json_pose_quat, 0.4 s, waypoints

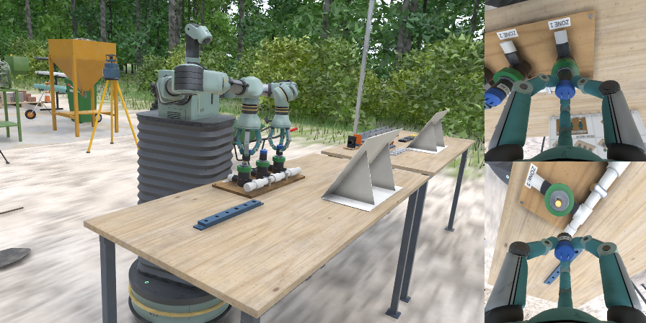R 406 -231 168, 0 -1 -100, 97 -22 0, 24, tips 0 -21 145, 16 9 145, -17 10 145. L 445 76 139, 4 -3 -100, -9 100 -4, 24, tips 0 19 146, 17 -10 145, -18 -11 146. Base. Camera 922 -1572 484, -36 90 -24, 92 38 6
{"right": {"position": [0.406, -0.231, 0.168], "rotation": [0.004, 0.783, 0.623, -0.002], "gripper": 0.024, "thumb": [0.000, -0.021, 0.145], "index": [0.016, 0.009, 0.145], "middle": [-0.017, 0.010, 0.145]}, "left": {"position": [0.445, 0.076, 0.139], "rotation": [0.018, -0.043, 0.999, -0.018], "gripper": 0.024, "thumb": [0.000, 0.019, 0.146], "index": [0.017, -0.010, 0.145], "middle": [-0.018, -0.011, 0.146]}, "base": [0.000, 0.000, 0.000]}

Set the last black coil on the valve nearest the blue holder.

{"right": {"position": [0.377, -0.180, 0.194], "rotation": [-0.001, 0.529, 0.849, 0.000], "gripper": 0.009, "thumb": [0.000, -0.003, 0.137], "index": [-0.007, -0.003, 0.131], "middle": [0.006, -0.005, 0.129]}, "left": {"gripper": 0.010, "thumb": [-0.001, 0.004, 0.138], "index": [0.001, -0.001, 0.137], "middle": [0.002, 0.004, 0.133]}, "base": [0.000, 0.000, 0.001]}
